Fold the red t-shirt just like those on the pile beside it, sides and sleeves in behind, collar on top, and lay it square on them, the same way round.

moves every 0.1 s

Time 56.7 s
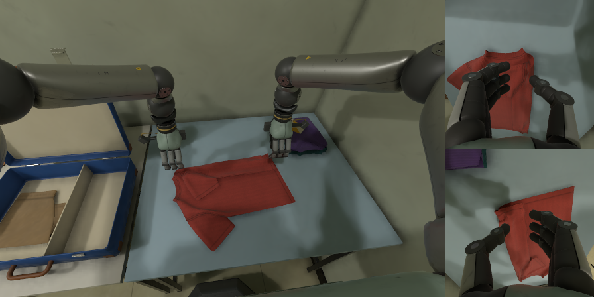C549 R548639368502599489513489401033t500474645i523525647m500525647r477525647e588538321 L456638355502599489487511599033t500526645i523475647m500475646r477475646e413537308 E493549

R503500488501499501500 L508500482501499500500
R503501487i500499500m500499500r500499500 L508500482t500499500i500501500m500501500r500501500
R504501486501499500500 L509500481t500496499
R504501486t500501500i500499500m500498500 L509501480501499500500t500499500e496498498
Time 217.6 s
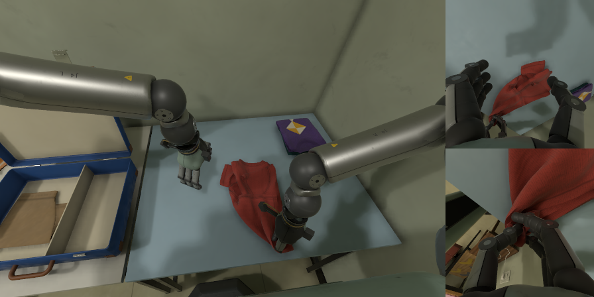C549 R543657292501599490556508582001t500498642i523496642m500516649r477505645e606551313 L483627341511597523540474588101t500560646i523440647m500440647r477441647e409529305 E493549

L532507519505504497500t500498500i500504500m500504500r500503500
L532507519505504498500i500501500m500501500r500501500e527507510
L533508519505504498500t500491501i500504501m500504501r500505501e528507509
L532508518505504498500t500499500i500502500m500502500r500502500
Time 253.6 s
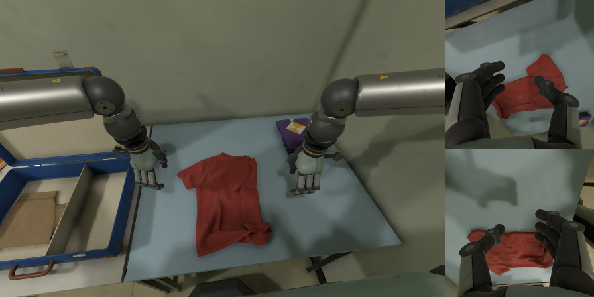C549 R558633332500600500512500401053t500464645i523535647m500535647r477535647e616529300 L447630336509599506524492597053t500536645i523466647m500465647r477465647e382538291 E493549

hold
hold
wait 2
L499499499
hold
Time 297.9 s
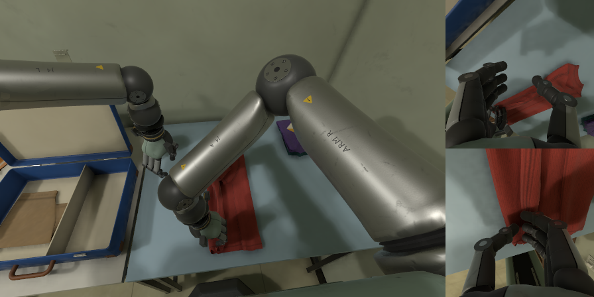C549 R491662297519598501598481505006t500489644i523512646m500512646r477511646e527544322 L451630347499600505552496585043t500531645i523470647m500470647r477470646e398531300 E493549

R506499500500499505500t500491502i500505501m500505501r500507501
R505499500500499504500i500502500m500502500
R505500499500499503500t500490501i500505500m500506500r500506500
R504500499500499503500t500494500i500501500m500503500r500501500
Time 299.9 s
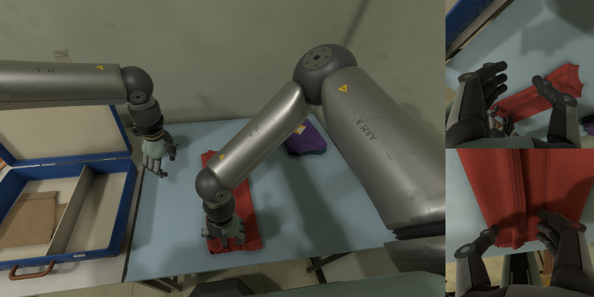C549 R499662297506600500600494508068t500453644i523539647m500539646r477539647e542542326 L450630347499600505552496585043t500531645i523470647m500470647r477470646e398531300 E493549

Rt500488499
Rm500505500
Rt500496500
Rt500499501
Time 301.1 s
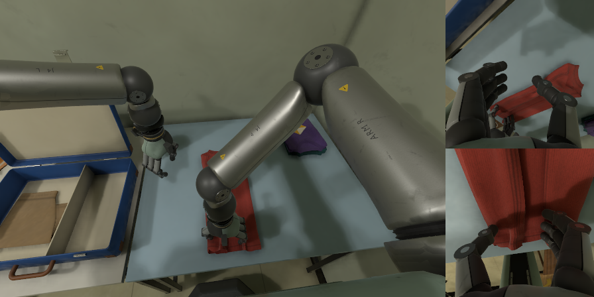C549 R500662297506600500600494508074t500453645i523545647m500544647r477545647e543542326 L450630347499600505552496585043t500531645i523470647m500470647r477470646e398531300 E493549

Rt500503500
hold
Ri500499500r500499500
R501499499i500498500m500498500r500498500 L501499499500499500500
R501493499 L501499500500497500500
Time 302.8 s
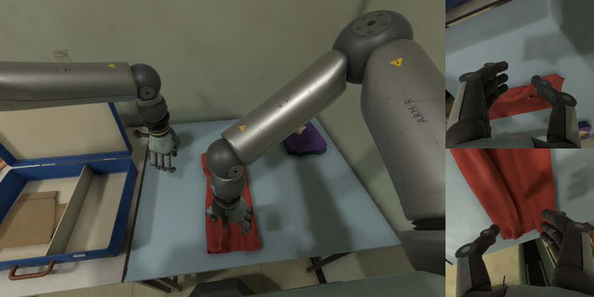C549 R503646304504600501598497480070t500456645i523544647m500544647r477544647e555530325 L453631352500600505524496597040t500530645i523472647m500472647r477472646e402534302 E493549

R511490515500515501500t500504500m500497500 L504501504501492500500t500499500i500501500m500501500
R512491517500515501500t500501500i500499500m500499500 L504501505500492500500t500498500i500501500m500501500
R513492519501515501500t500502500i500496500m500497500r500496500 L504502505500492500500t500495499i500503500m500502500r500502500
R513493520501515501500t500504500i500498500r500498500e520494496 L504502505500492500500t500499500i500501500m500501500r500500501
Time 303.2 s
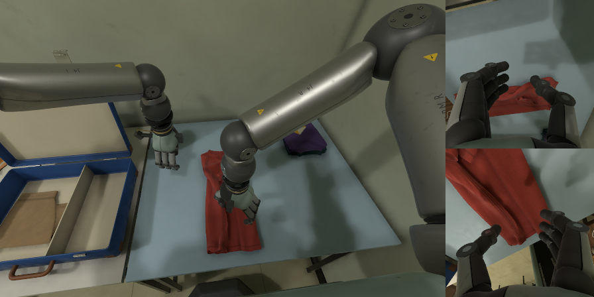C549 R508642312502600501591498458066t500458645i523542647m500542647r477542647e565528324 L455633354499600505512495599035t500527644i523474647m500474647r477473646e404536304 E493549

R514493521501516501500t500501500i500499500m500499500r500499500e519495495 L504502505500491499500t500497500i500502500m500502500r500502500
R514493522501516501500t500502500i500497500m500497500r500497500 L505502505501491499500t500501501i500501500m500501500r500501500
R513494522501516501500t500504500 L505502505501491500500r500502500
R512495523501516501500t500501500i500499500m500499500r500499500 L505502506500491500500
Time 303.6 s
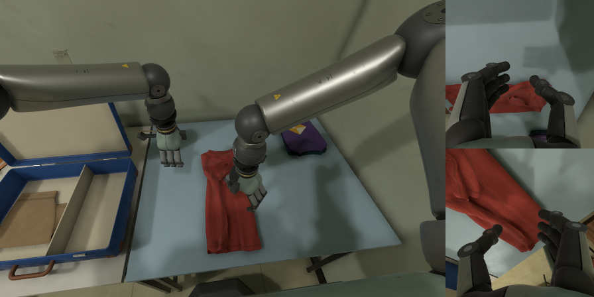C549 R514640323501600501578500437061t500461645i523539647m500539647r477539647e575526322 L457634357499600505498495600034t500527645i523475646m500475647r477474647e406537306 E493549

R511496523501516501500t500503500i500497500m500496500r500497500 L505502506500491499500t500499500
R510497521501516501500t500503500i500498500m500498500r500498500 L504502506500491499500t500499500r500501500
R508498520502517500500t500508499i500495500m500496500r500495500 L504503505500491500500
R506499520501517500500t500502500i500498500m500498500r500498500 L505503505500491500500e513501505
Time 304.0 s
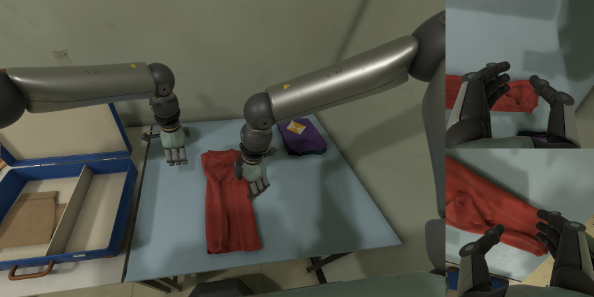C549 R518639333500600503559502419054t500465645i523536647m500536647r477536647e580527321 L459635360499600504484496599034t500526645i523475646m500475647r477475647e410540307 E493549

R505500520500517501500t500503500i500495500m500495500r500495500 L506503506501491500500i500501500m500501500r500501500e512499504
R505500520501517501500t500503500i500498500m500498500r500498500 L506503507501491500500e512501504
R504500520501516500500t500509498i500495499m500495499r500495499 L506503507500491500500t500499500r500501500
R504500521500516500500t500502500i500498500m500498500r500498500 L506503507500491499500i500501500m500501500
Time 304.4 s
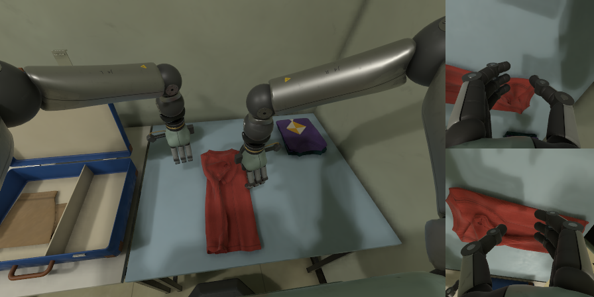C549 R520639342500600503537503407045t500469644i523533646m500532646r477533646e582529321 L462637364499600505470495595033t500526645i523476646m500475646r477476647e414540309 E493549

R504501521500517500500t500502501i500495500m500495500r500495500 L506504507500491499500
R504501520501517500500t500503500i500498500m500498500r500498500 L506504507500491500500
R503501520501516500500t500509498i500495499m500496499r500495499 L507504507500491500500i500501500m500501500r500501500
R503501520500516501500t500502500i500498500m500498500r500498500 L508505507500491499500
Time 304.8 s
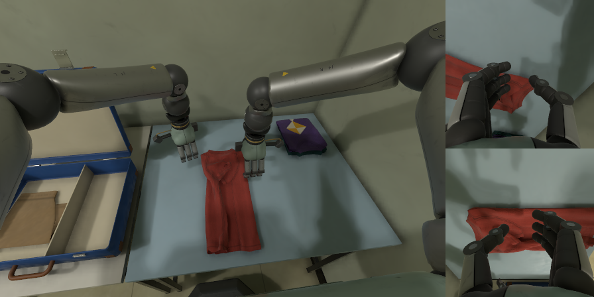C549 R522640352500600503512503401037t500474644i523529646m500529646r477529646e581532322 L465639367499600504457496590031t500525645i523476646m500476646r477476647e420543311 E493549

R502502521500516501500t500501500m500499500e494505503 L508505507500491499500
R502502521501516500500t500506499i500496500m500496500r500496500 L507505507500491500500
R501502521501516500500t500501501i500498500m500498500r500498500 L507505507500492500500t500499500
R500502520500515500500t500501501i500496500m500496500r500496500 L507506507501492500500
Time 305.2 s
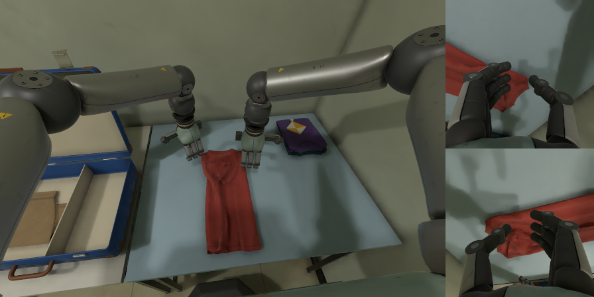C549 R522641362500600503487503401032t500476644i523526646m500526646r477526646e579534323 L468642371499600503445497584031t500525645i523477646m500477646r477477647e426546312 E493549

R500502520500515500500t500501500i500499500m500499500r500499500 L507506507501491500500
R499502520501515500500t500509498i500495499m500495499r500495499 L506506506500492499500
R498503520500515501500t500501500i500498500m500498500r500498500 L506506506500492499500t500499500i500501500m500501500r500501500
R496504522499513501500i500499500m500500501r500499500 L505507506500492500500
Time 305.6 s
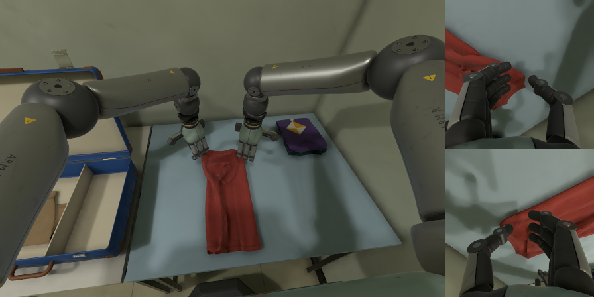C549 R522643371499600502465501406026t500479644i523523646m500523646r477523646e574538325 L471645374500600503435497576030t500524645i523477646m500477646r477477647e432550313 E493549

R495507524497512501500t500505499i500496500m500497500r500497500 L505508505500493500500
R494510525496511502500t500498501i500500501m500500501r500500501 L504507505501493500500
R494513525496511502500t500500501i500500501m500499500 L503507506500492500500i500501500m500501500
R494514522497510501500t500496501i500501500m500499500r500500501 L504508505499493499500
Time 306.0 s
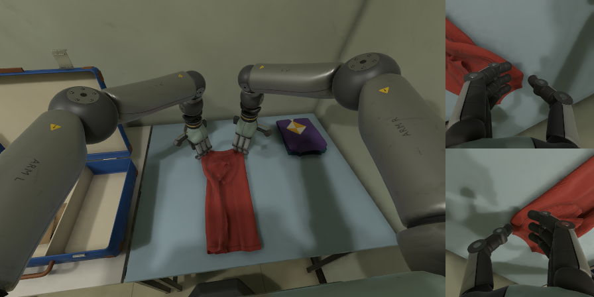C549 R519648382497600495449494414026t500479645i523522647m500523647r477523647e563546327 L473649377500600502427498568028t500524645i523478646m500478646r477478647e439554313 E493549

R495514518497510501500m500499500r500499500 L503508504499494499500
R497513511498508501500i500499500 L502510504498495498500
R498512504499506501500 L502513503497497497500
R500512500 L502514502497497497500e537521494
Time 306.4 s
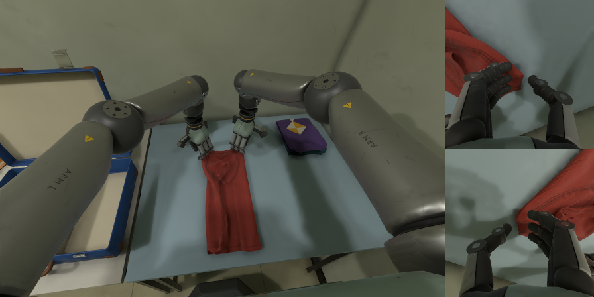C549 R518654387494600492440490420028t500477645i523522647m500522647r477522647e552554327 L474654380503600498422504563028t500524645i523478646m500478646r477478647e449560312 E493549

R501512498 L502514502497497497500e535522492
R501512498 L502513502497497497500e525522491
R500511498 L501511502498498497500
R499507498500500500500 L499506499499499498500
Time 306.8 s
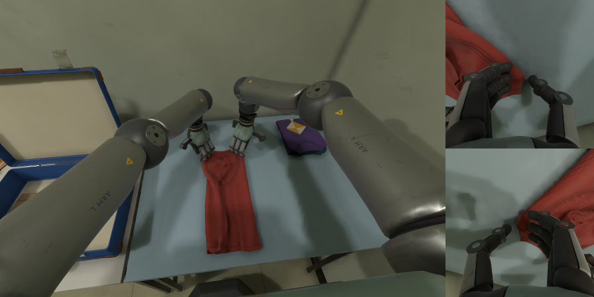C549 R518660387494600492440490420028t500476645i523521647m500522647r477522647e550558327 L476660382507600494421509560028t500524645i523478646m500478646r477478647e459568310 E493549

hold
hold
hold
hold
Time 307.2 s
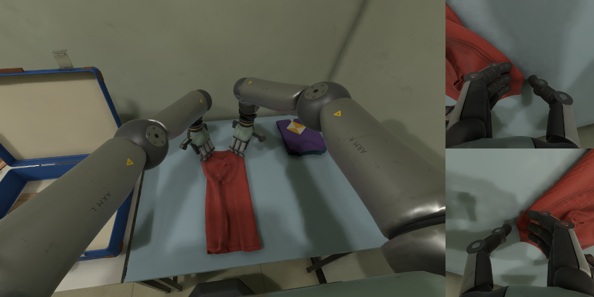C549 R518660387494600492440490420028t500476645i523521647m500522647r477522647e549559327 L476660382508600494421510560028t500524645i523478646m500478646r477478647e459568310 E493549

hold
R500498497 L498499496
R500498496 L498499494
L498498495500500500500
hold
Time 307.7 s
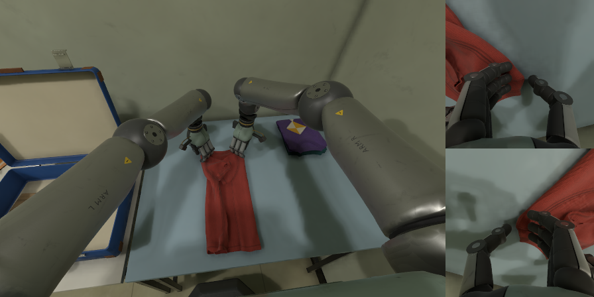C549 R518660386494600492440490420028t500476645i523521647m500522647r477522647e550559327 L475660382508600494421510560028t500524645i523478646m500478646r477478647e459568310 E493549

hold
hold
R499501497 L500501496
R499502496500501500500 L500502495500499500500e498501500
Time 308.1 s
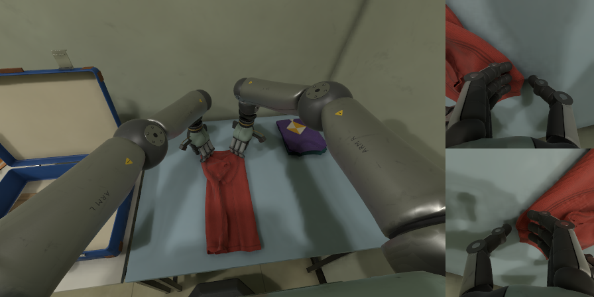C549 R518661386494600492440490421028t500476645i523521647m500522647r477522647e550559327 L475661381508600494420510560028t500524645i523478646m500478646r477478647e459568310 E493549

R499503496 L500503495e496499501
R499504496500501500500 L500503496e496499501
R499504496 L501503495500499500500e497499501
R499503496 L500503496
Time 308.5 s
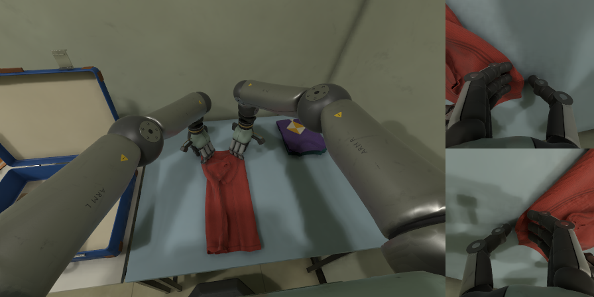C549 R517662386494600492439490421028t500476645i523521647m500522647r477522647e550560327 L476662381507600494419509559028t500524645i523478646m500479646r477478647e457567310 E493549

R500502497 L500502496
L500502495500500499500
hold
hold
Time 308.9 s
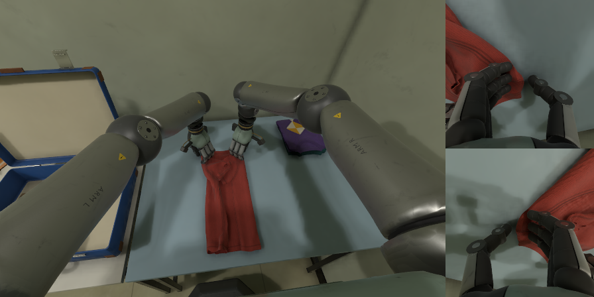C549 R517663386494600492439490421027t500477645i523521647m500522647r477522647e550560327 L476662381508600495419509558027t500524645i523478646m500479646r477478647e456566311 E493549

L500502496
R500500498t500501500i500499500m500498500r500498500 Lt500498500i500501500m500501500r500502500
Rt500502500m500499500 Lr500501500
R499500497t500505499i500496499m500497499r500497499 L501501495t500494498i500502499m500503499r500503499
